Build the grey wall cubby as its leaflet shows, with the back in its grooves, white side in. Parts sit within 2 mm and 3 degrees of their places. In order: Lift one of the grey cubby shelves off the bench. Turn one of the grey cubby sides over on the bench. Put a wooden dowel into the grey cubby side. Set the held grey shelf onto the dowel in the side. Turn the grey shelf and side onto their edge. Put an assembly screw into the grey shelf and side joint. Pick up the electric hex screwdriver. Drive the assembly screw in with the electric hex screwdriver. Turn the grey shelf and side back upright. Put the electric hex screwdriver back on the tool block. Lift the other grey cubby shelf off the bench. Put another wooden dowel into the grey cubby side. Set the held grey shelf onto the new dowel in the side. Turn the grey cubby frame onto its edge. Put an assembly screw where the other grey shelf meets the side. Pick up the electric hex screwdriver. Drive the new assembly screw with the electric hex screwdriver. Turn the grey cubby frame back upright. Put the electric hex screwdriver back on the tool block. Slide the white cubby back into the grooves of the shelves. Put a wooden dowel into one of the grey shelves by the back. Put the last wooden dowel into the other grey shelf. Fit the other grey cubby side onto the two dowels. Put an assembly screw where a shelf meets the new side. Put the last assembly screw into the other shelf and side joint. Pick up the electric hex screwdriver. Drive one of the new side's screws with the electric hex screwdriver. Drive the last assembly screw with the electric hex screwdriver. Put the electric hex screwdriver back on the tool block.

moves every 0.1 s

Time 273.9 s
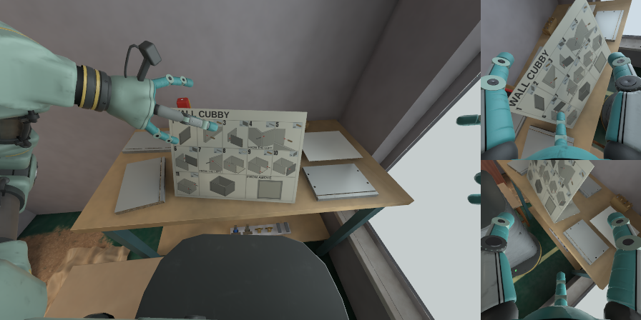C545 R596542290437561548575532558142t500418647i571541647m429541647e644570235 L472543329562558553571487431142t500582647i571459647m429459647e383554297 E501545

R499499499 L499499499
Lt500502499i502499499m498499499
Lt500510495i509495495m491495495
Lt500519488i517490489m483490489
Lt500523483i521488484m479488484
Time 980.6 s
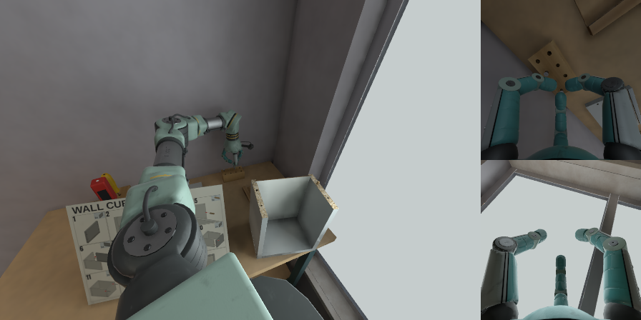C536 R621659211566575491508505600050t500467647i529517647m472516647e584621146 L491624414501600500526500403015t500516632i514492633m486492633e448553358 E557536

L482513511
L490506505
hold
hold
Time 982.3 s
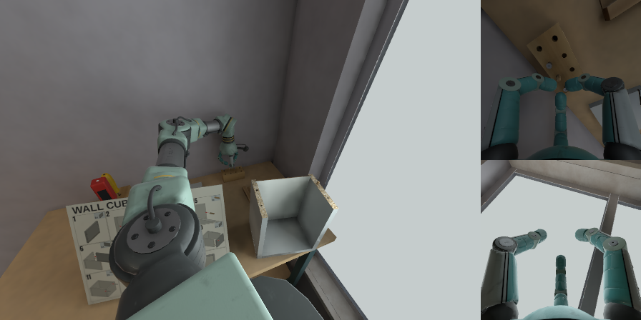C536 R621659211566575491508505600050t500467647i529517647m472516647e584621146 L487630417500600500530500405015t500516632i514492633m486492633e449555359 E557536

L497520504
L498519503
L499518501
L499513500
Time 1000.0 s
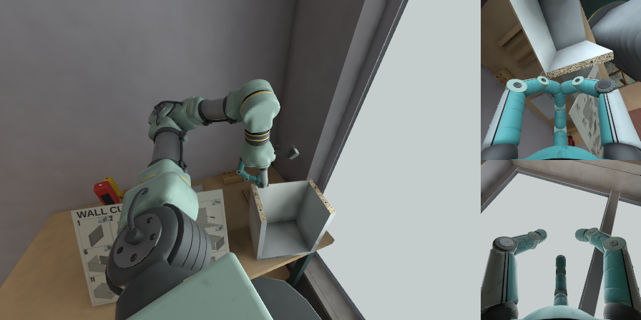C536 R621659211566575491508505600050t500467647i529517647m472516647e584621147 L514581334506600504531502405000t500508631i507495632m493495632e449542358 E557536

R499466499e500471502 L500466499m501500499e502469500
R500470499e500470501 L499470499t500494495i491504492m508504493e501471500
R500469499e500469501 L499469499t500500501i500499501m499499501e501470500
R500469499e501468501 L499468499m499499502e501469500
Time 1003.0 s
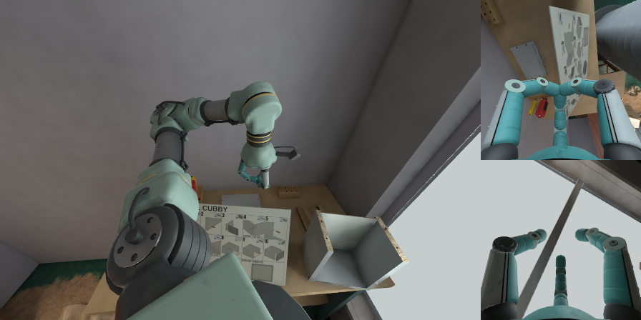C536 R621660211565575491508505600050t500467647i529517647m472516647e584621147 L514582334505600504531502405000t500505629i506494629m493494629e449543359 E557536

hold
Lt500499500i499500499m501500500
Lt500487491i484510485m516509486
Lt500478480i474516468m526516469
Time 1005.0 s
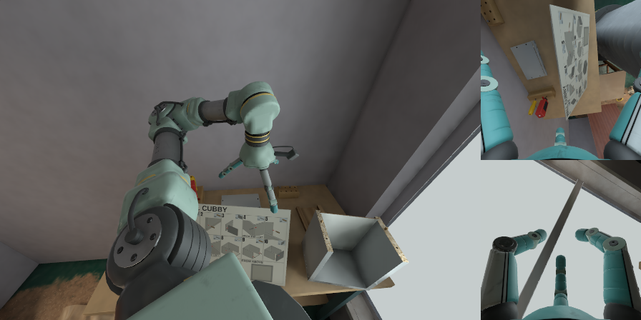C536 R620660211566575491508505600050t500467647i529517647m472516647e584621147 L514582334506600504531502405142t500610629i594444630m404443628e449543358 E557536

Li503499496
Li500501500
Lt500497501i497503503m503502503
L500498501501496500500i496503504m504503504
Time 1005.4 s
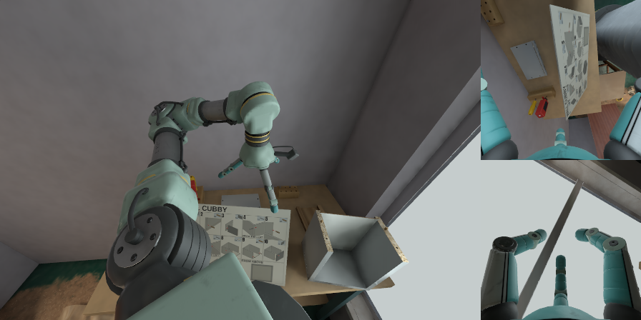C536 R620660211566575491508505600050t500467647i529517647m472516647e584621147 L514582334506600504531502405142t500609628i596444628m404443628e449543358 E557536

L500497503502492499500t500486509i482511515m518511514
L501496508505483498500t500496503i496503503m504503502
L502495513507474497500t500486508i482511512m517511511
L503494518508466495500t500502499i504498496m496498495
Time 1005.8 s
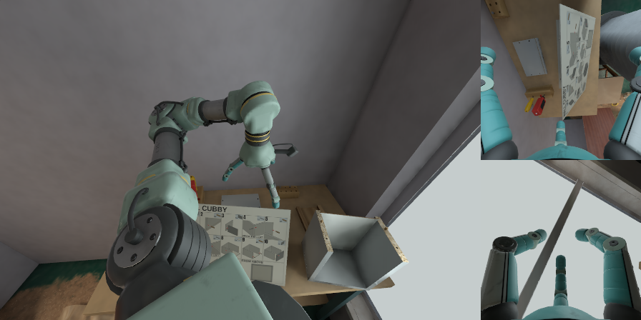C536 R620660211566575491508505600050t500467647i529517647m472516647e584621147 L514581336506599508543505410142t500600634i585451637m415451637e449543358 E557536

L505495520509462493500t500504498i505497495m494497495
L505496522508460492500
L506498522507459491500m495497496
L506500523506459490500
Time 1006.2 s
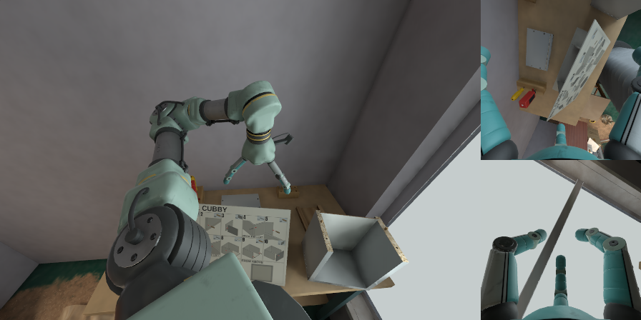C536 R620660211566575491508505600050t500467647i529517647m472516647e584621147 L516580343508598519576507435142t500604632i590448633m410448633e449543358 E557536

L506502523505459489500
L506505523504460489500
L506506522503460488500
L506508522502461488500
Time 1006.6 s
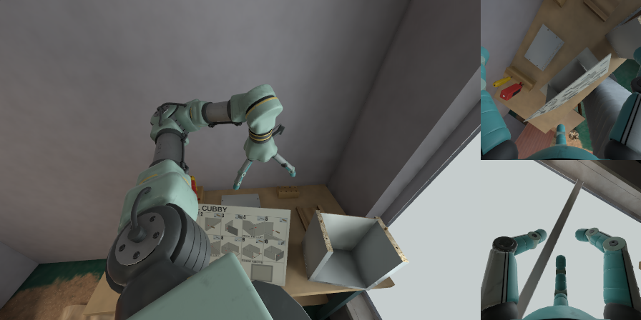C536 R620660211566575491508505600050t500467647i529517647m472516647e584621147 L518582351509596527596499472142t500604631i590448633m410448632e450544359 E557536

L505510521502461488500
L505512521501461488500
L505513521500461487500
L504515520499461487500
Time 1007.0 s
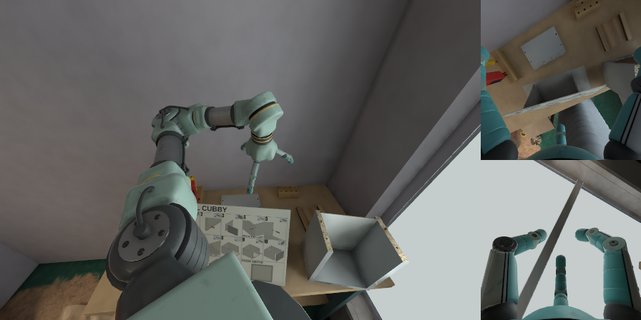C536 R620660211566575491508505600050t500467647i529517647m472516647e584621147 L519585357509595531599488508142t500604631i590448633m410448632e449547359 E557536

L503516520499461487500
L502518519499461488500
L502519519498461488500
L501521517498461489500
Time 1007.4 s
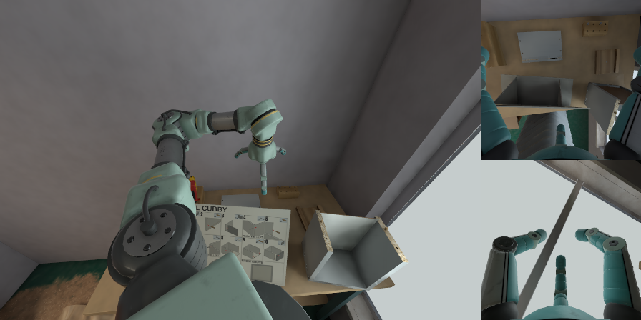C536 R620660211566575491508505600050t500467647i529517647m472516647e584621146 L521591364508594533583476551142t500604631i590448633m410448632e449550359 E557536

L500522517497462489500
L499523516497462490500
L498524516497462490500
L496526515497461491500
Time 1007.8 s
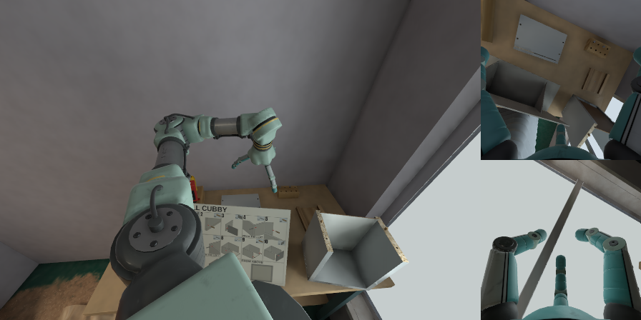C536 R620660211566575491508505600050t500467647i529517647m472516647e584621146 L521598370504595532553470579142t500604631i590448633m410448632e449553359 E557536

L496528515498461491500
L494529514498461492500
L493530513498462493500e503507501
L491531513497462494500
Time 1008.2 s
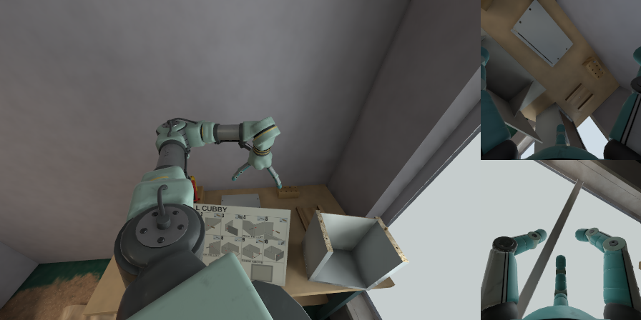C536 R620660211566575491508505600050t500467647i529517647m472516647e584621146 L519606374500595531520470593142t500604631i590448633m410448632e449556359 E557536

L490532512497462494500
L489533512498461495500
L487534511498461495500
L486535511499462496500
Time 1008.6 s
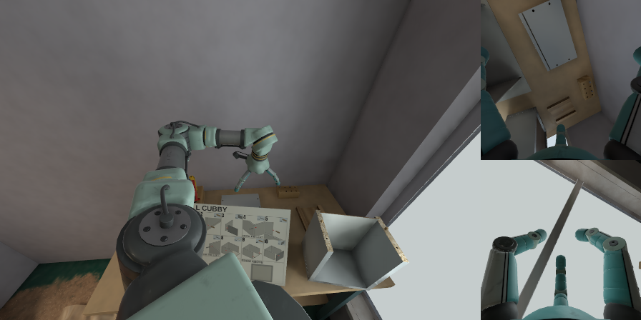C536 R620660211566575491508505600050t500467647i529517647m472516647e584621146 L516616378494596527480472594142t500604631i590448633m410448632e449558359 E557536

L484536511499462497500
L483538511499462498500
L481539510499462499500
L479540510499462499500
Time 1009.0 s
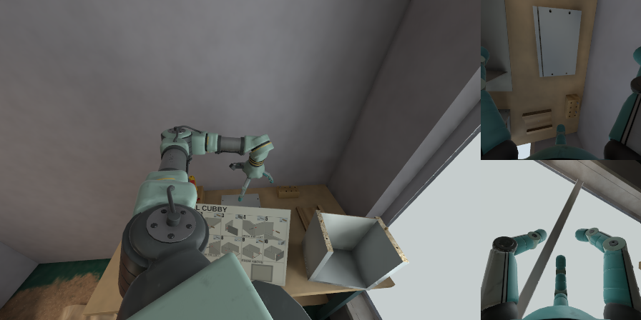C536 R620660211566575491508505600050t500467647i529517647m472516647e584621146 L512627382487597522444475579142t500604631i590448633m410448632e450562359 E557536

L478540510499463500500
L476541510499463501500
L475542510500463502500
L473544510500463502500
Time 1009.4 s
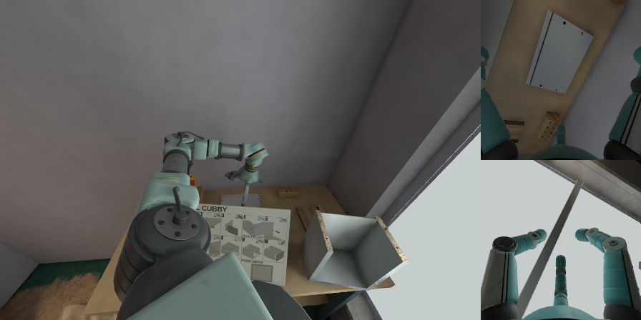C536 R620660211566575491508505600050t500467647i529517647m472516647e584621146 L504642385479597513416476548142t500604631i590448633m410448632e451567358 E557536

L472545510501464503500
L470544509501465504500
L470544509500467504500
L474537507500472504500
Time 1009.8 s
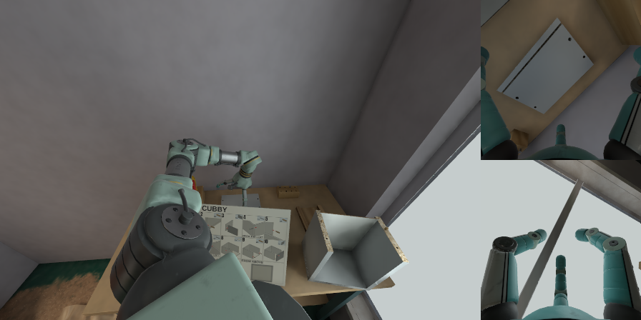C536 R620660211566575491508505600050t500467647i529517647m472516647e584621146 L495656388472596504405472514142t500604631i590448633m410448632e452573357 E557536

L479529506500478503500
L487517503501486502500
hold
L497502499
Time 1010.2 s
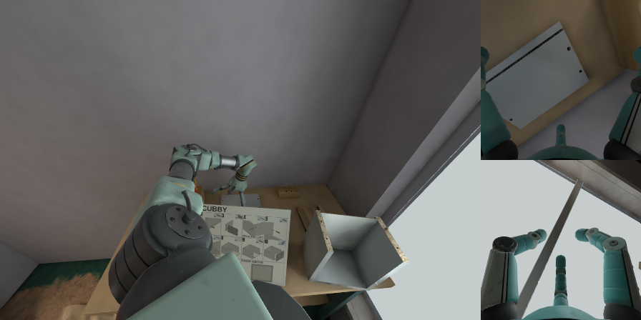C536 R620660211566575491508505600050t500467647i529517647m472516647e584621146 L490663390470595498405469495142t500604631i590448633m410448632e454577357 E557536

hold
L499499498500500500500
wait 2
L500503499
L500510499
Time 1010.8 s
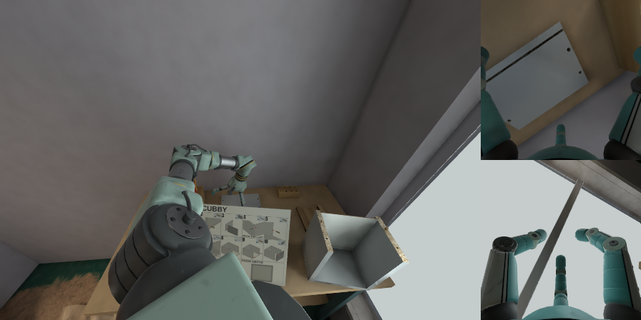C536 R620660211566575491508505600050t500467647i529517647m472516647e584621146 L490664390469595498405469494142t500604631i590448633m410448632e454577357 E557536

L500520498
L500528498500500501500
L500531498
L500529498
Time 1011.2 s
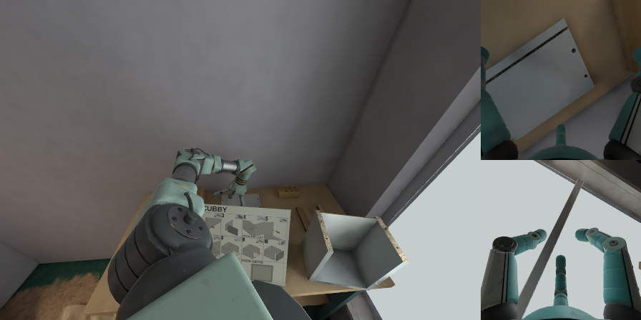C536 R620660211566575491508505600050t500467647i529517647m472516647e584621146 L490671390469595498405469494142t500604631i590448633m410448632e457581356 E557536

L499523499500500500500
L500517499
L500510499
hold
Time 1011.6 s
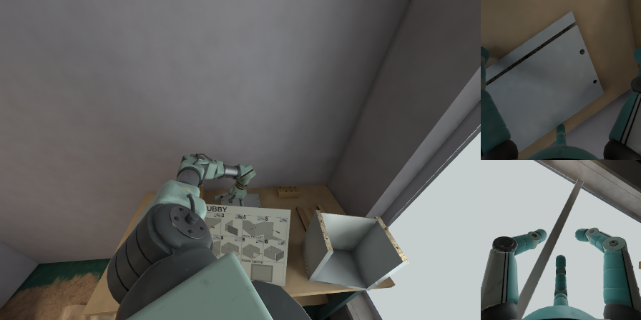C536 R620660211566575491508505600050t500467647i529517647m472516647e584621146 L490678390469595498405469494142t500604631i590448633m410448632e459586355 E557536

hold
hold
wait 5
Lt500492507i494504505m506504505
Lt500487510i489506508m511506508
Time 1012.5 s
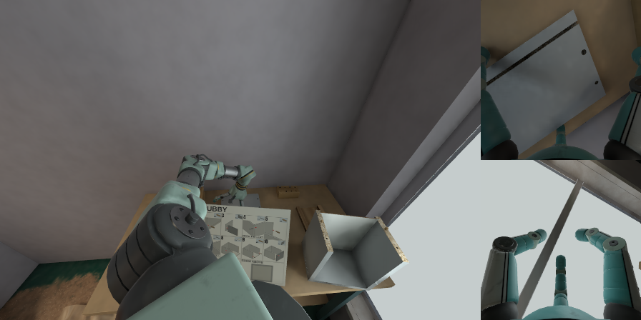C536 R620660211566575491508505600050t500467647i529517647m472516647e584621146 L490679390469595498405469494142t500603633i589448633m410448633e460586355 E557536

Lt500486510i490506508m510506508
Lt500486509i491505507m508505506
L499499498t500489507i499501501m503501502
Lt500491504i499500500m502500500
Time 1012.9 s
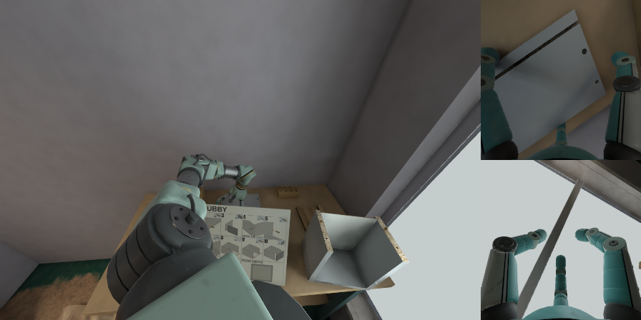C536 R620660211566575491508505600050t500467647i529517647m472516647e584621147 L490678390469595498405469494142t500584646i584452638m416452638e459586355 E557536

Lt500492502
Lt500493500m502500501
Lt500497500m501500501
Lm500500501
Lt500502500m501500500
Lt500501500
hold
Lt500502499i489507506m513507507
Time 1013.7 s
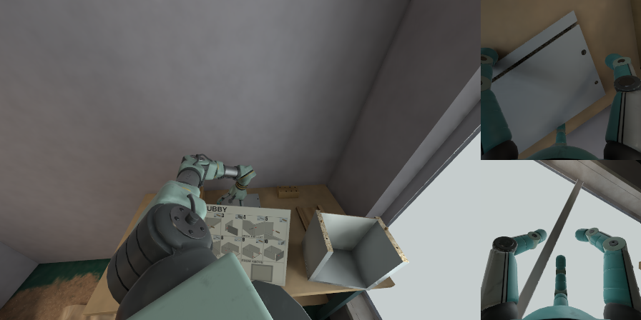C536 R620660211566575491508505600050t500467647i529517647m472516647e584621146 L490678390469595498405469494142t500578647i584451637m415451636e459586355 E557536

Lt500484503i467519512m534519513
Lt500463504i442533510m558533511
Lt500453501i431538503m570538504
Lt500465498i430532500m570533501
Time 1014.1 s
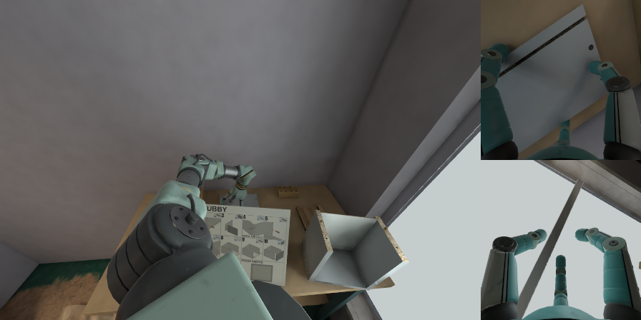C536 R620660211566575491508505600050t500467647i529517647m472516647e584621147 L490678390469595498405469494130t500547651i580470642m419469641e459586355 E557536

Lt500482498i430525498m571526499
hold
Lt500490499i431520498m570521499
Lt500493499i434517500m567518501
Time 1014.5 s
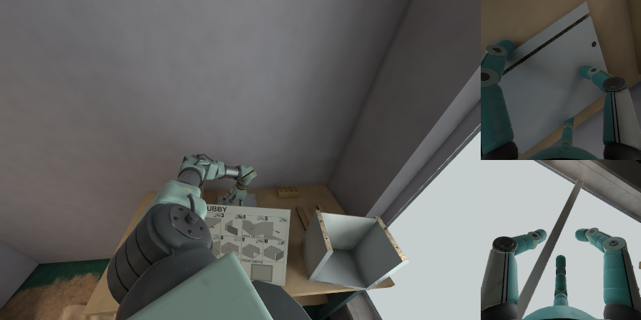C536 R620660211566575491508505600050t500467647i529517647m472516647e584622147 L490678390467594498406467494122t500540650i579475642m420475642e460586355 E557536

Lt500499500i441514503m560514504
L499500499t500507501i450508506m551508507
Lt500515501i460502508m541503508
Lt500523500i471496507m531497508
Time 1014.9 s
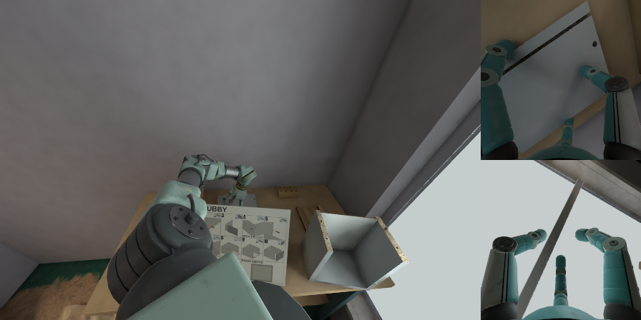C536 R620660211566575491508505600050t500467647i529517647m472516647e584621146 L490678390468595498406467494126t500545651i580475642m419474642e460586355 E557536

Lt500526498i481491506m520491506
Lt500525495i483492505m518492505
L501497499t500512496i479495505m521494505
L501496499i476498506m524497506
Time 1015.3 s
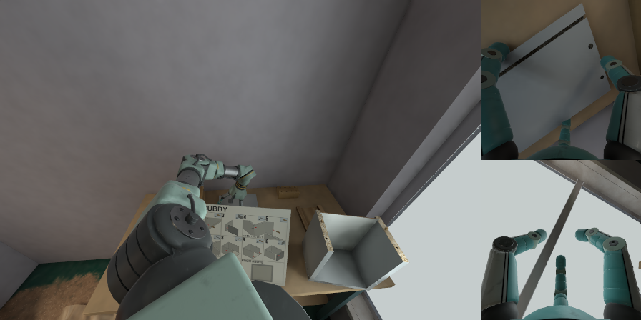C536 R621660211566575491508505600050t500467647i529517647m472516647e584621147 L490678390469595498405469494142t500574647i581465641m419466641e460586355 E557536

L501493499i472499507m528499507
L501491499i469501508m531500508
L500488499i466503508m534502508
L500485498i463504508m537504508
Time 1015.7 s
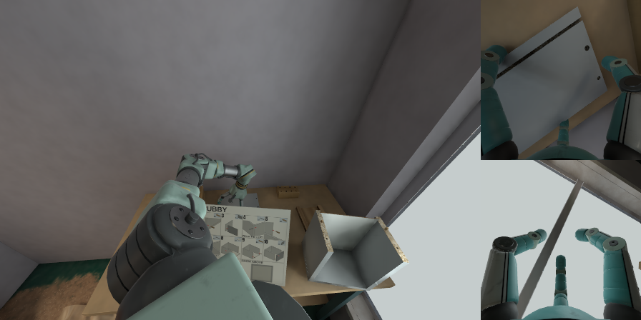C536 R620660211566575491508505600050t500467647i529517647m472516647e584621146 L490677390469595498405469494142t500573647i581462640m419462640e459585355 E557536

L499480498i460505508m541505508
L500477498i456506508m544506508
L500477499i453507508m547506508
L500480499i450507508m550507508
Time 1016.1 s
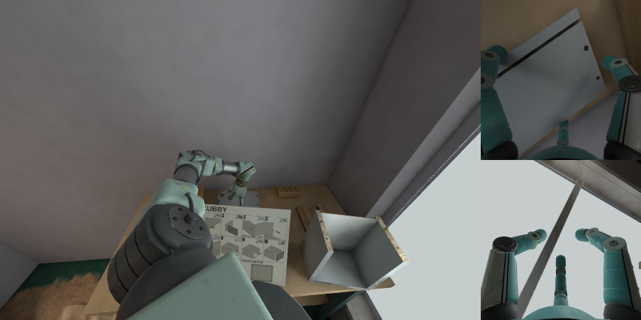C536 R620660211566575491508505600050t500467647i529517647m472516647e584621146 L490671390469595498405469494142t500573647i580462640m420461640e457582356 E557536

Li446508507m553508507
Li443509506m557509506
Li440509506m560509506
L500496499i438510505m562510505
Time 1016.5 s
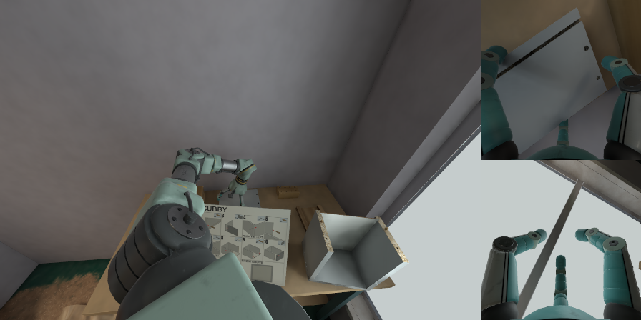C536 R620660211566575491508505600050t500467647i529517647m472516647e584621146 L490669390469595498405468495142t500573647i580462641m420461640e456580356 E557536

Li436509505m564509505
hold
Li435508505m565508505
Li435507504m565507504
Li434506504m566507504
Li434506504m566506504
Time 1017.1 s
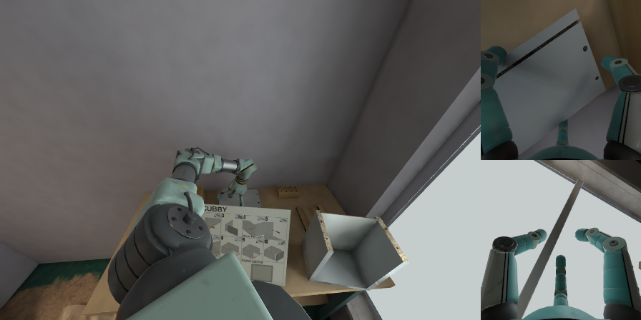C536 R620660211566575491508505600050t500467647i529517647m472516647e584621146 L490669390468595498405468494142t500573647i580460640m420460640e456580356 E557536

Li433505504m567505504
Li433505504
Li432504503m568504503
Li432504503m568504503
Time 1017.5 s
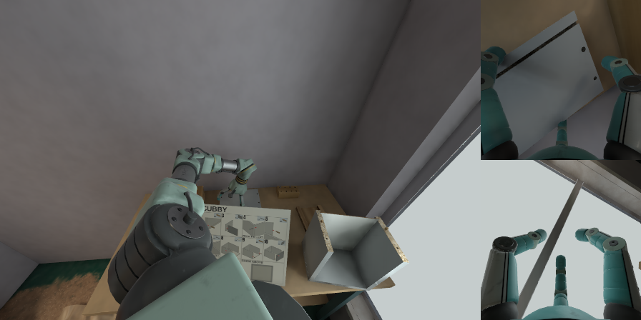C536 R620660211566575491508505600050t500467647i529517647m472516647e584621146 L490669390468595498405468494142t500573647i580459640m420458640e456580356 E557536

Li431503503m569504503
Lm569503502
Li431502503
Lm570503502
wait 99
R500498499 L500497498
R502495502502498499500 L503495497500504499500
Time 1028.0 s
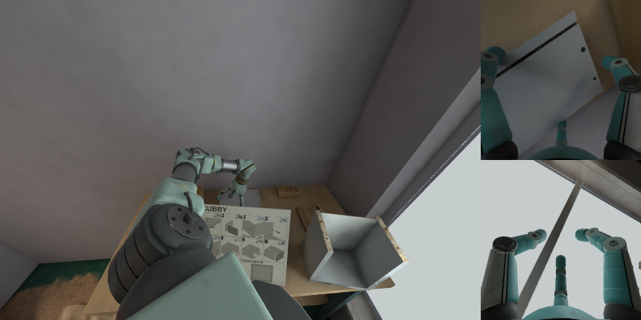C536 R620660211566575491508505600050t500467647i529517647m472516647e584621146 L490669390468595498405468494142t500573647i581459640m421457640e456580356 E557536

R506489507504496497500 L507493495500508498500
R511479516507491495500 L514488493500516498500
R517470526509487492500 L521484492500522497500
R521462534511483491500 L527479492500528497500
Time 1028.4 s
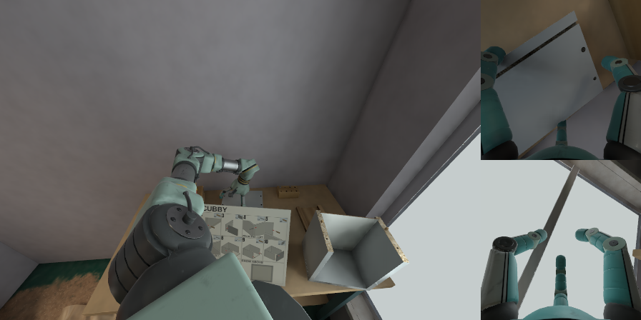C536 R624654217570572502499499600050t500467647i529517647m472516647e588618146 L494666388470595502405470510142t500573647i581459640m421457640e456579356 E557536

R523458540511481489500 L531477494499531497500
R522455544510480489500 L532475497500533497500
R521454546509479488500e529474510 L533475499500533497500
R519453548507479488500e529475513 L533474501501533497500
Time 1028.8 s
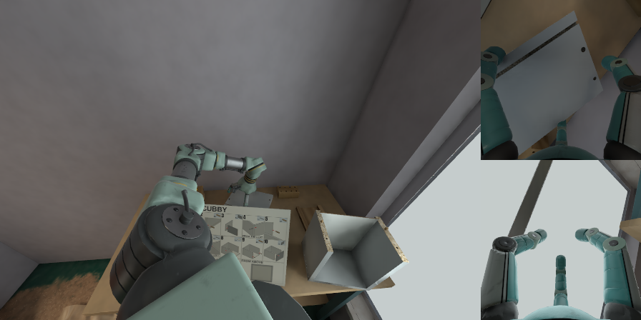C536 R631641231575562523478490597050t500467647i529517647m472516647e596612147 L504660388475596511413473541142t500573647i581459640m421457640e457576357 E557536

R518453549507479487500e528475514 L534473502501533497500
R515453549506479487500 L534473502501533498500
R513454550505479486500 L534473502501533498500
R510454550504479485500 L535472502502532498500
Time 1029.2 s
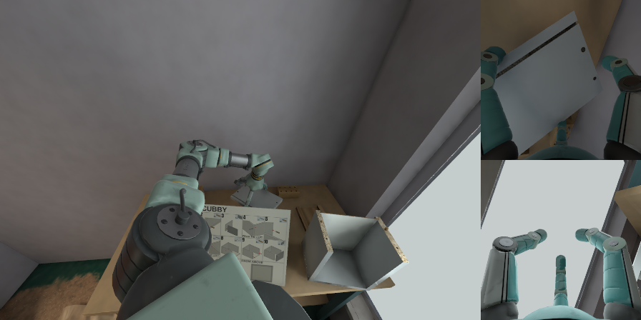C536 R636627247575550543457489589050t500467647i529517647m472516647e603605152 L514653389483596520431474568142t500573647i581459640m421457640e459574358 E557536

R508454550503479485500 L535472502502532497500
R505455549503478484500 L536472502502532497500
R503455549502478483500 L536472501502532497500
R500456549502478482500 L536472500502532497500
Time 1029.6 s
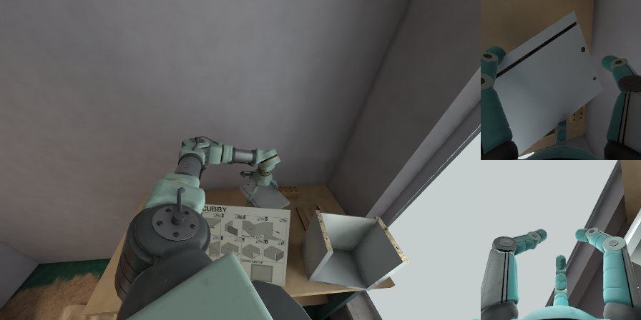C536 R638613263571536560437496577050t500467647i529517647m472516647e609599158 L525645390493596526457473586142t500573647i581459640m421457640e462572359 E557536

R497457549501478481500e518477523 L537472499502531497500
R494459548500479480500e517477524 L537472498502531496500m569503502
R492461548499479479500 L538472498501531496500
R488463547499479478500 L537472497501531495500
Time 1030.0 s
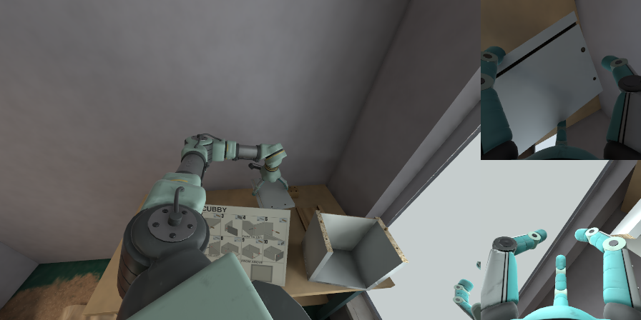C536 R636601278562523575422511562050t500467647i529517647m472516647e614593164 L537638391505596528486473595142t500573647i581459640m421456640e465570360 E557536

R485465546498478477500 L538471496501531495500
R482468545497478476500 L538471495501530495500
R480470544497478475500 L538471494501530495500
R478473542496478474500 L538471492501530494500
